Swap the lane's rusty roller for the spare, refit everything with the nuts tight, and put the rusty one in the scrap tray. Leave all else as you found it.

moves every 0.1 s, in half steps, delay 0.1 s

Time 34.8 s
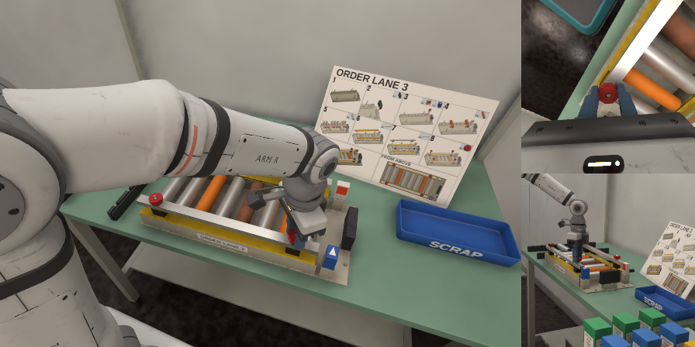C545 R516625333500600500462500593028e453523280

R500492500
R500492500
hold
hold
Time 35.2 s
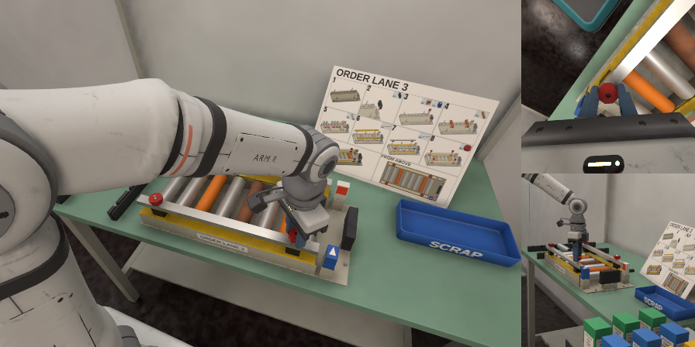C545 R516624333500600501456500590028e452523280

hold
R500484500
R501468498
R504454498500504500500
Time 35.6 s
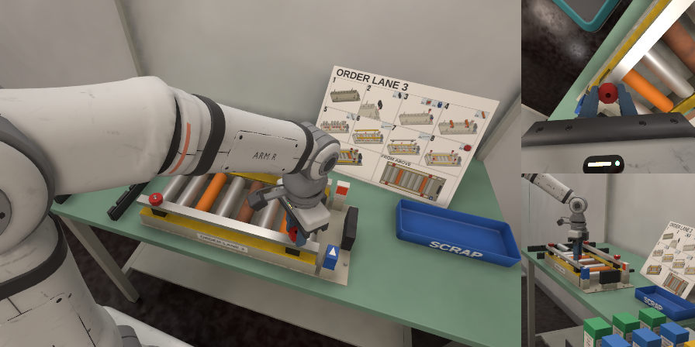C545 R516621333500600501456500590028e451523279

R511450498500510500500
R540462491499522502500
R573480482499530502500
R598498477500534500500
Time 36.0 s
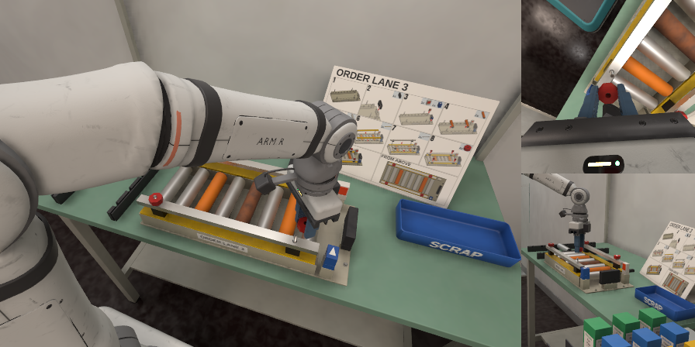C545 R524613331500600500470499595028e453523280

R605506474498536499500
R607508474498536499500
R609508475498536499500
R609508475499536497500
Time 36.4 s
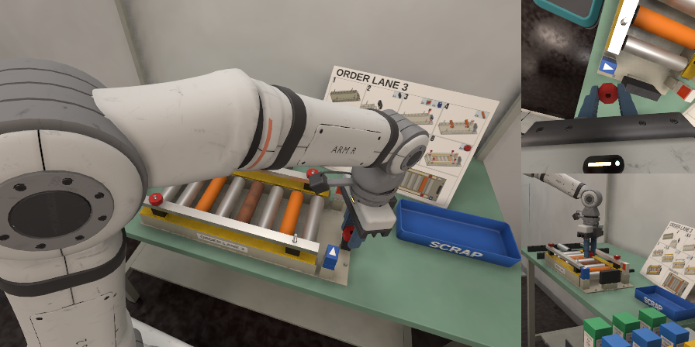C545 R546614326499600500496500600028e469527285

R605510474501536498500
R596520476501536498500
R584534480498536499500
R562556487498536499500
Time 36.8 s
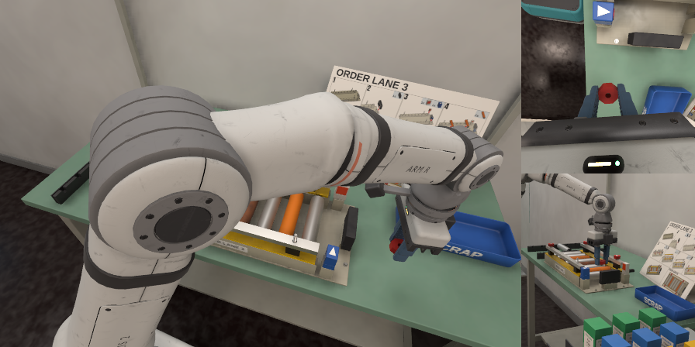C545 R567619321499600500522500598028e484533288

R540576491501536498500
R519594496501536498500
R506600499499534497500
R499592502498526499500
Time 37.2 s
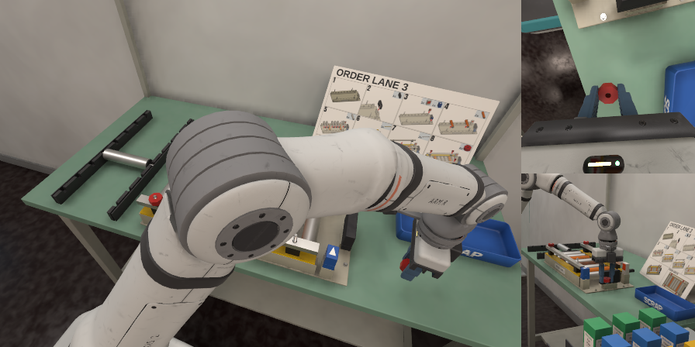C545 R573637320500600500547500588028e494539290

R497572501500518500500
R500552500500510500500
R500536500
R500520500
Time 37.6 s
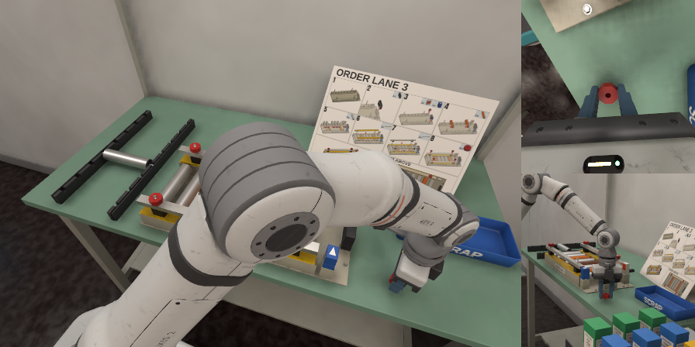C545 R572649320500600500554500584028e498542292

R500508500
hold
hold
R498500499500500500515
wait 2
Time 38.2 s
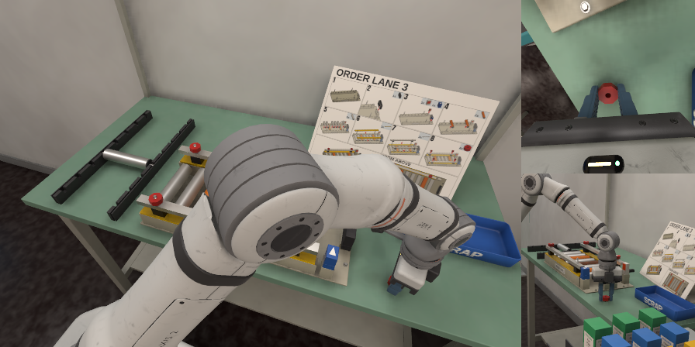C545 R572651320500600500554500584030e499543292

hold
hold
hold
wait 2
R500482500
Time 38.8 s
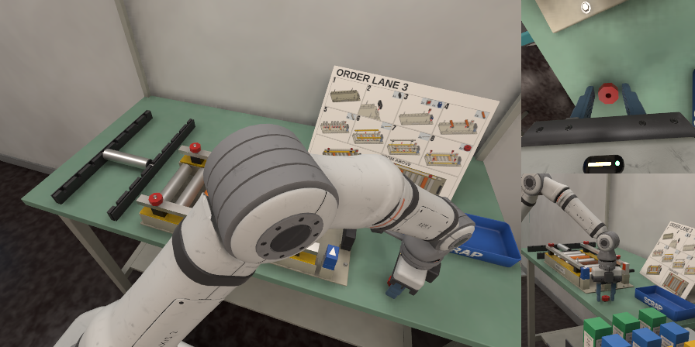C545 R572651320500600500554500584043e499543292

R500462500500502500504
R500436500500508500500
R500418500500516500500
R500402500500526500500
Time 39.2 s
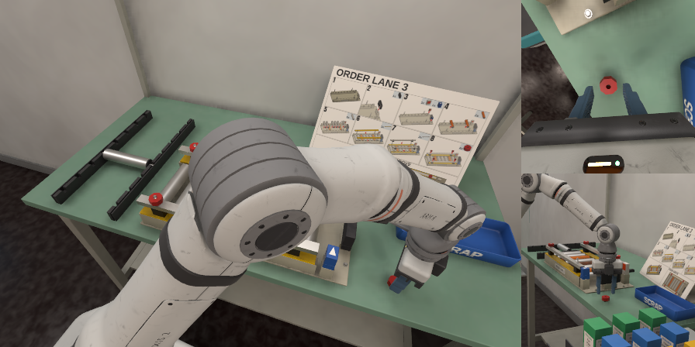C545 R572641320500600500558500582047e496540291

R498394499500532500500
R493396503500534500500
R482406505500536500500
R458430512500536500500
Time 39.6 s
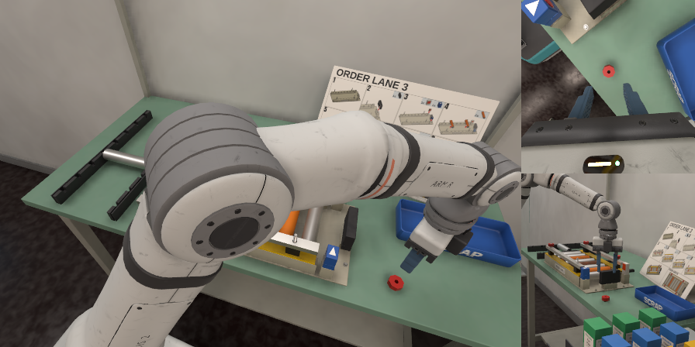C545 R570617320501600500577500563047e486534288

R434454518502536501500
R413476525502536501500
R400492529500536500500
R395498530499534502500
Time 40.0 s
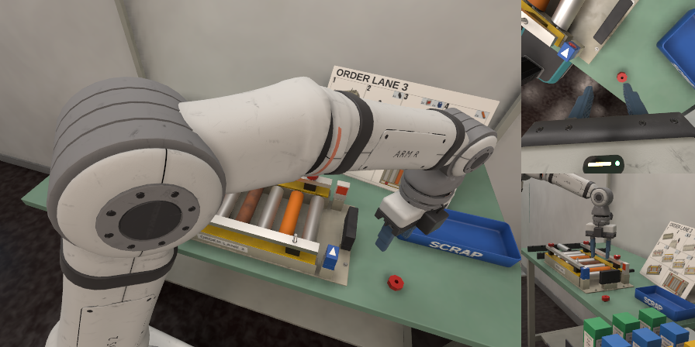C545 R556611324501600500590499544047e476529286

R395498530499534502500
R395498530502534501500
R394498532502534501500
R394498532502536501500
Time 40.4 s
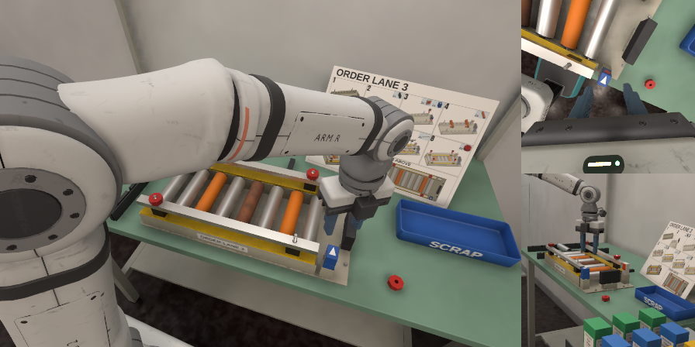C545 R531610331501600500599499517047e457524282

R395500533499536502500
R394500532499534502500
R394498532502534501500
R395498530502534501500
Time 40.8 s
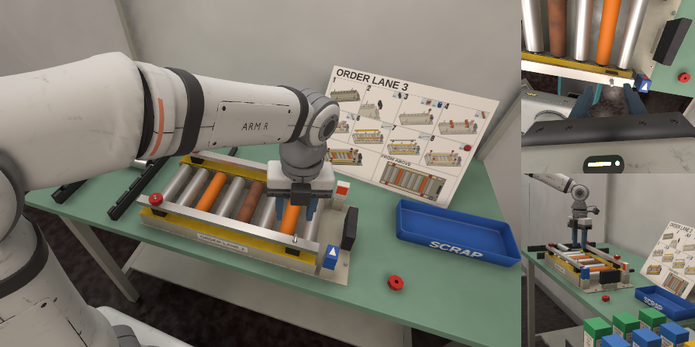C545 R508610338501600500600499490047e446522275

R395498530501534503500
R395498533501536503500
R395498533502536501500
R394498532502534501500
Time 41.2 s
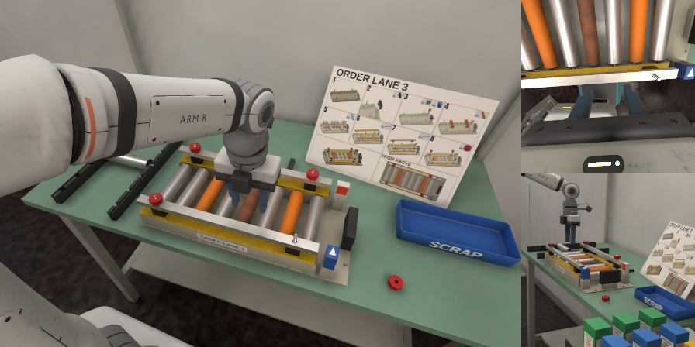C545 R489610343501600500595499468047e441522270

R394500532501534503500
R394498534501534503500
R394498534502534501500
R394498532502536501500
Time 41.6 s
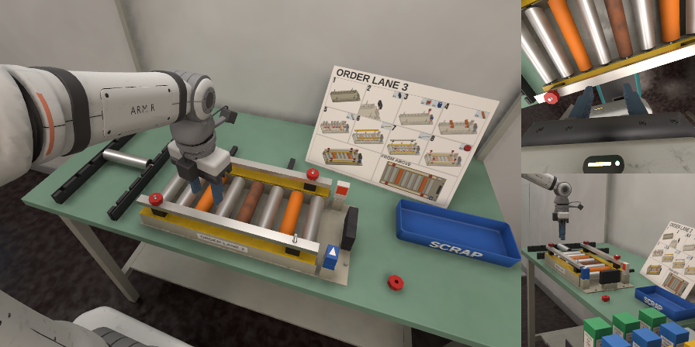C545 R463610350501600500582499443047e439522265

R394498532501536503500
R398498532501532503500
R408500529501530503500
R429500522502524501500
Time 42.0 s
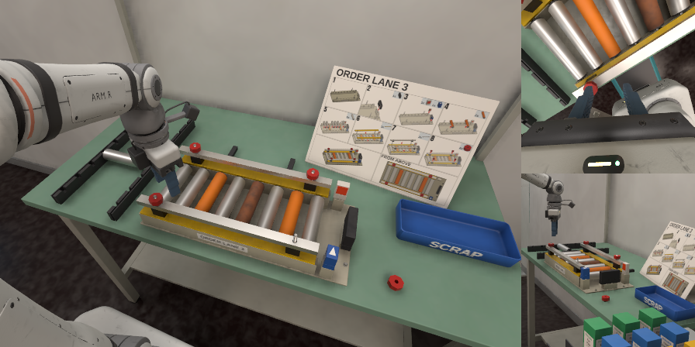C545 R445610356501600500567500426047e441522267

R453498516500516500500
R474498509
R489500505
R498500503501500503500
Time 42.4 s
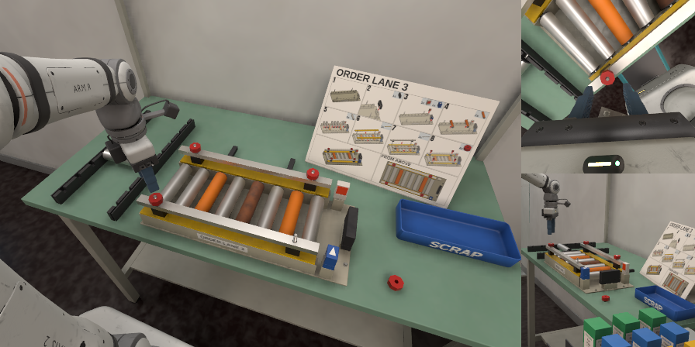C545 R436610358501600500560499420047e441522270

hold
hold
hold
R501514498500508500494
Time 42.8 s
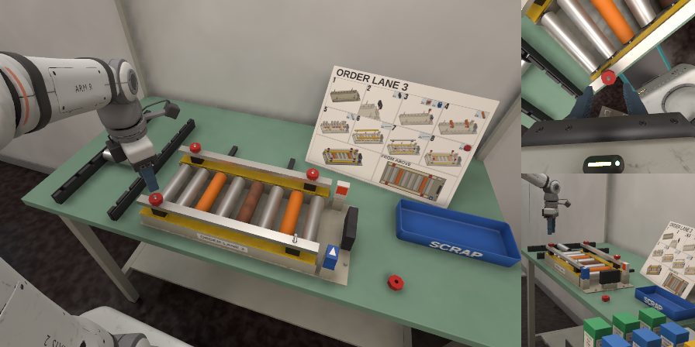C545 R436610359500600500560500420047e441522270

R501528498500518500500
R500540500500526500500
R500546500500530500500
R500550500500532500500
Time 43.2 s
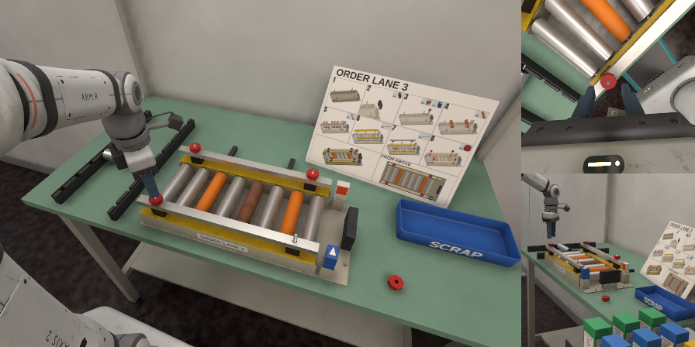C545 R436616358500600500547500412041e441522272

R500548500500530500500
R500540500500526500500
R500530500500520500500
R500518500
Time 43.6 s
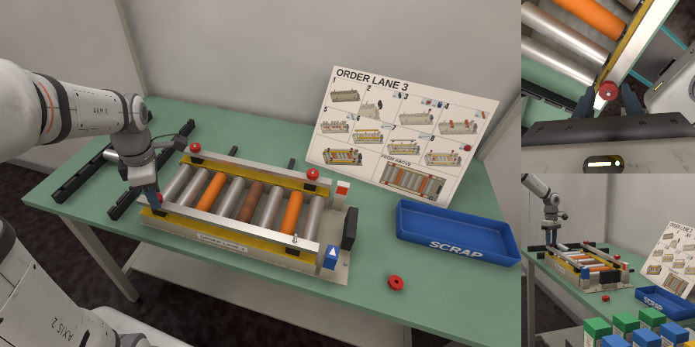C545 R436626359500600500527500404041e441522278

R501508498502506501500
R500502500503520499500
R500498500501534498500
R500498500500526500500
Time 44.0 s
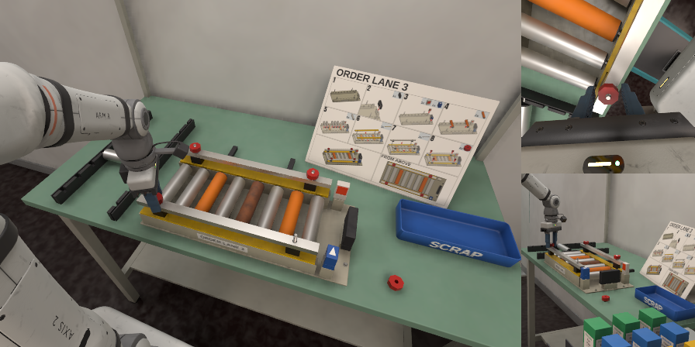C545 R436627358500600500513500401041e441522278

hold
R500500500500502500500
R500500500500500500460
R500500500500500500460
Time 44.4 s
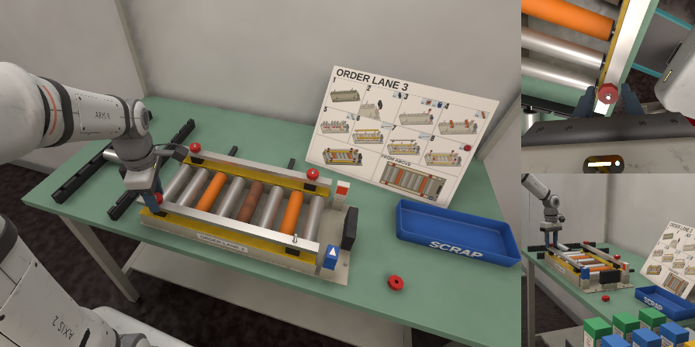C545 R436627358500600500508500400041e441522278

R500500500500500500460
R500500500500500500464
hold
hold
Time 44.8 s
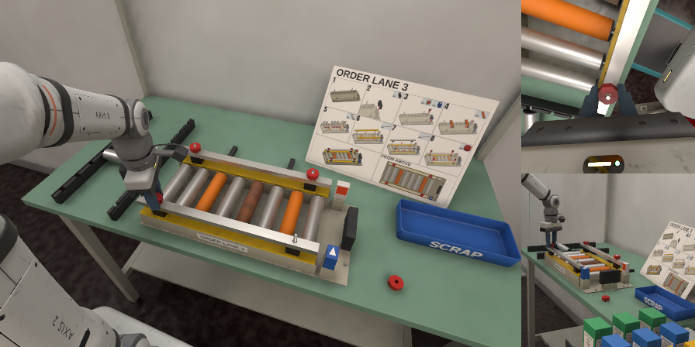C545 R436627358500600500508500400029e441522278

R500500500500492500500
R500500500500456500500
R500500500500416500500
R500500500500394500500
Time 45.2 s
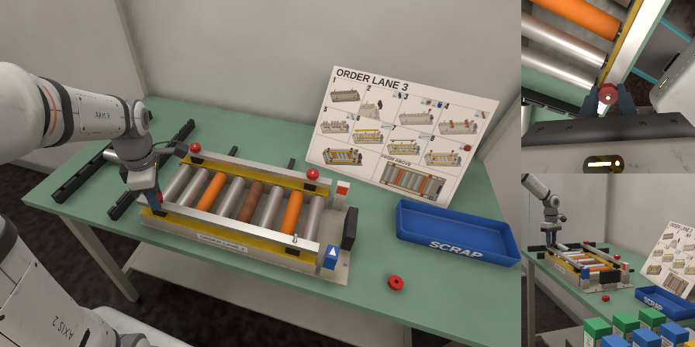C545 R436627358500600500529500404028e441522278

R500500500500390500500
R500500500498390499500
R500500500498392499500
R500500500498392499500
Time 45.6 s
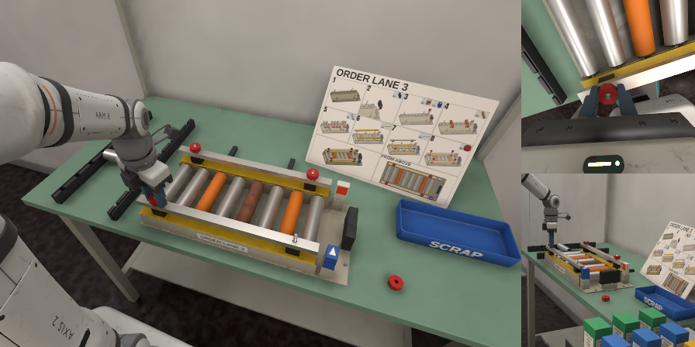C545 R436627358500600500589500454028e441522278

R500500500498390499500
R500500500498390499500
R500500500498392499500
R500500500499392497500
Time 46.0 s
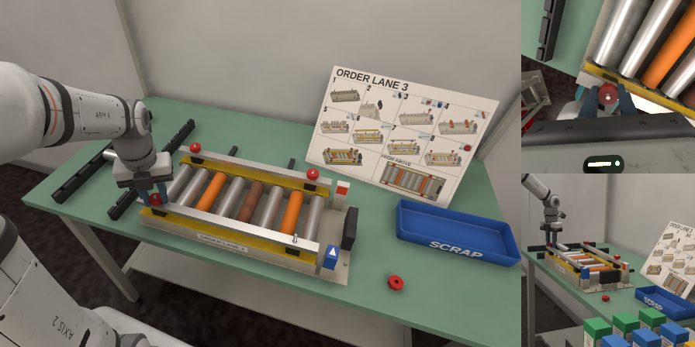C545 R436627358500600500595500532028e441522278

R500500500499390497500
R502500501501390498500
R502500501501392498500
R502500501501392498500
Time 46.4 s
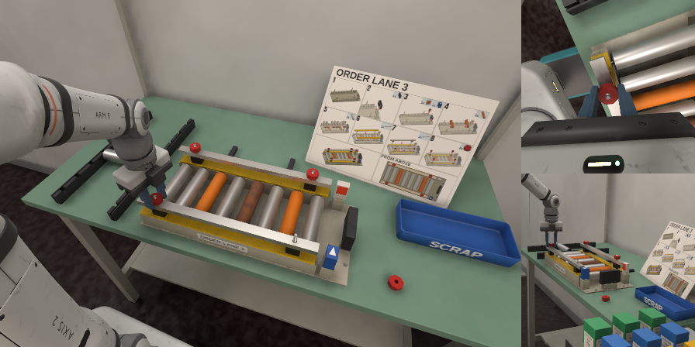C545 R436627358499600500535500594028e441522278

R502500501501390498500
R502500501501390498500
R502500501501392498500
R502500501501392498500
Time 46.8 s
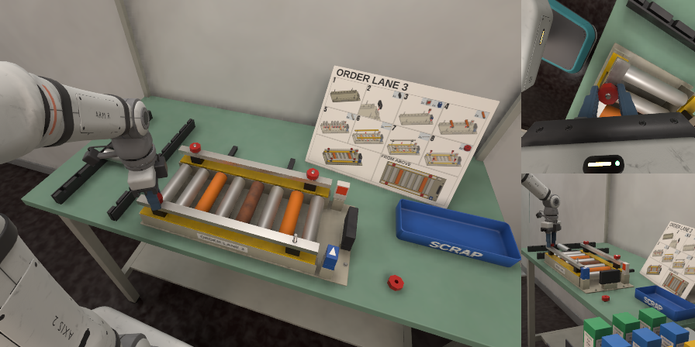C545 R436627358500600500466500594028e441522278

R502500501501390498500
R502500501500390500500
R502500501500396500500
R502500501500428500500
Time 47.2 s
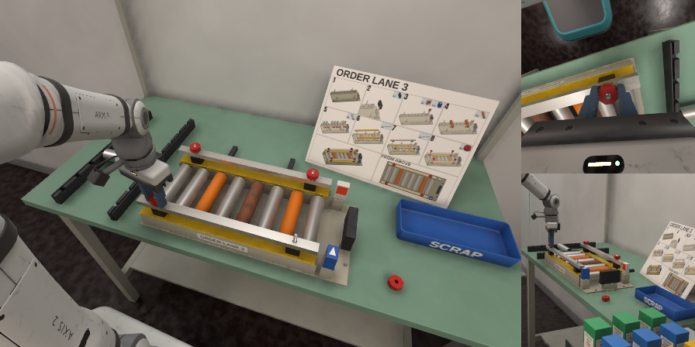C545 R436627358500600500409500542028e441522278

R501500503500462500510
R501500503500486500500
hold
R501500498500500500500
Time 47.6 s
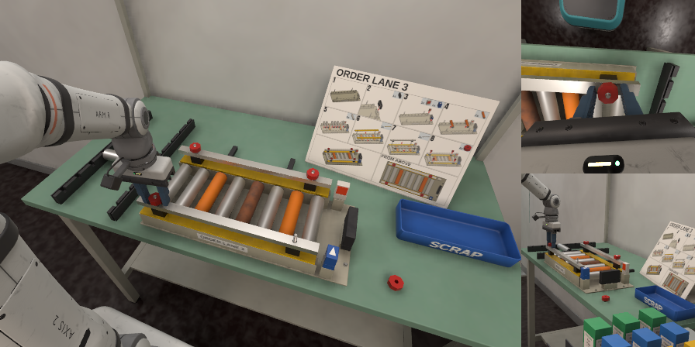C545 R436627359500600500401500516038e441522278

R501500498500508500500
R500500500500546500500
R499500502500588500500
R500498500500610500500
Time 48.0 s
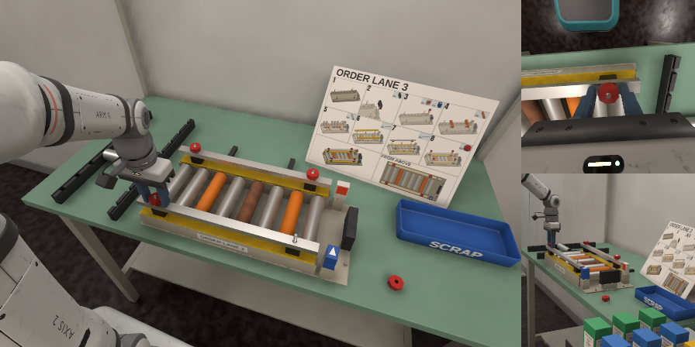C545 R436627358500600500412500547038e441522278

R500498500501614498500
R500500500501614498500
R498500499500614500500
R500500500502614501500
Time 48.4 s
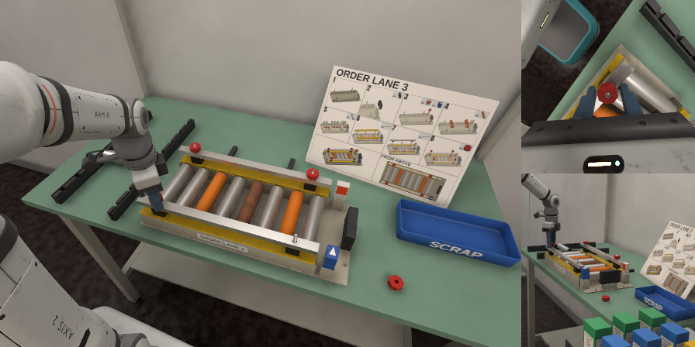C545 R436627358500600500466500594038e441522278

R500500500500614500500
R500500500500612500500
R500500500500612500500
R501500498500614500500
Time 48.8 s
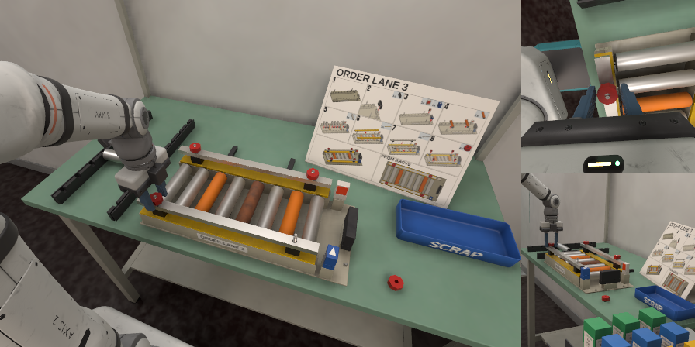C545 R436627358500600500555500583038e441522278

R500500500500614500500
R500500500500614500500
R500498500500614500500
R500498500502614501500
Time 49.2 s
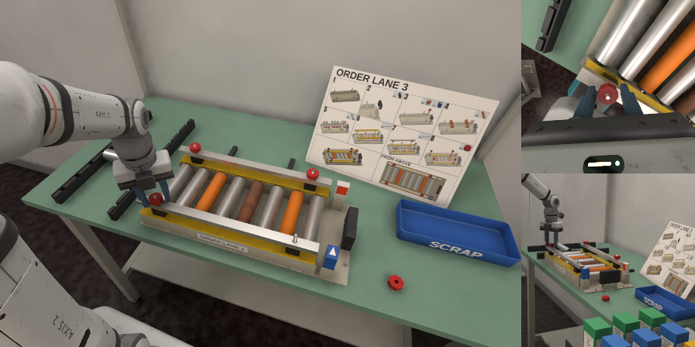C545 R436627358500600500597500525038e441522278

R500500500502614501500
R500500500500614500500
R500500500500614500500
R500500500500612500500
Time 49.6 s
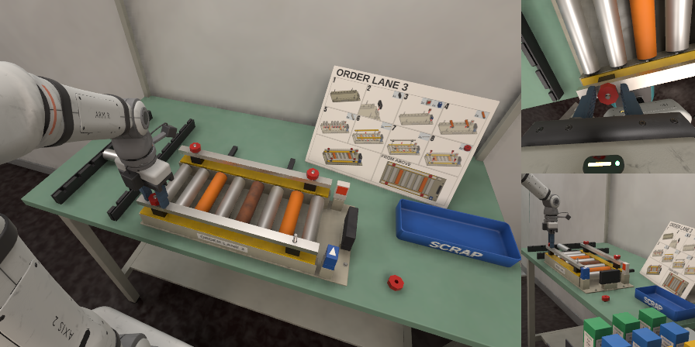C545 R436627358500600500583500445038e441522278

R500500500500612500500
R500500500500614500500
R500500500500614500500
R500500500502614501500
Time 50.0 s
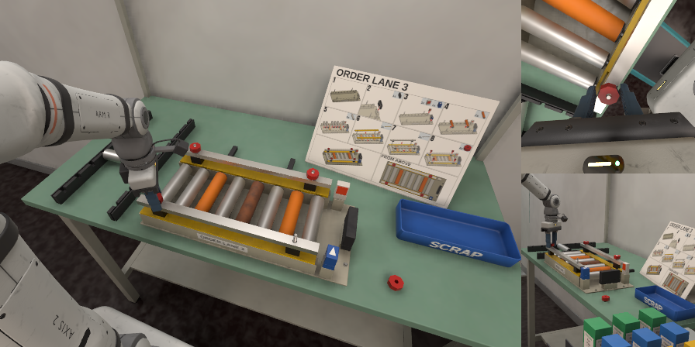C545 R436627358500600500516500401038e441522278

R500500500502614501500
R500500500500614500500
R500498500500606500500
R500498500500574500500
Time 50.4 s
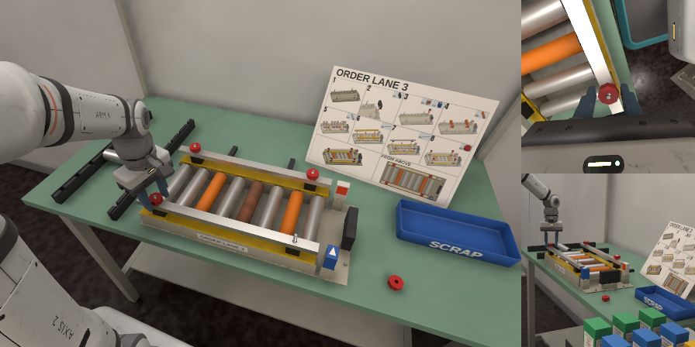C545 R436627358500600500438500422038e441522278

R500500500500540500461
R500500500500516500500
hold
hold
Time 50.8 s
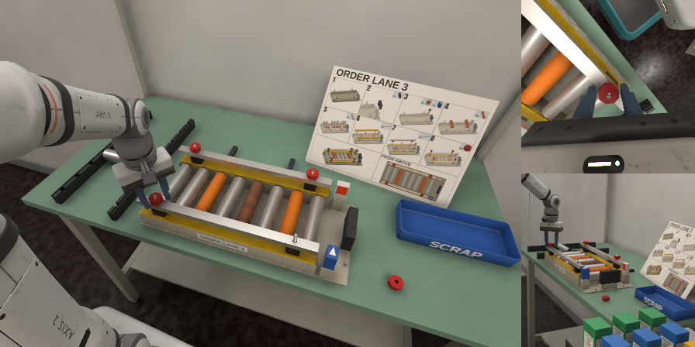C545 R436627358500600500419500442038e441522278

hold
hold
hold
hold
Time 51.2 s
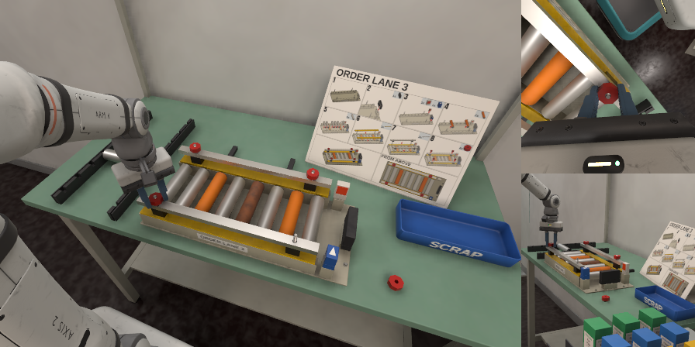C545 R436627358500600500419500442028e441522278

hold
R500500500501454498500
R500500500501408498500
R500500500500388500500
R500500500500388500500
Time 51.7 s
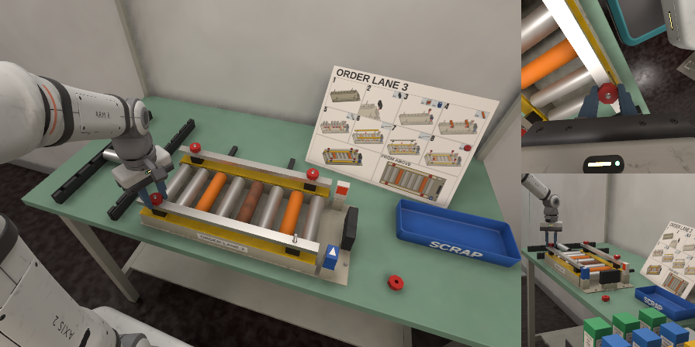C545 R436627358500600500442500419028e441522278

R500500500500386500500
R500500500500386500500
R500500500500386500500
R502500501500386500500
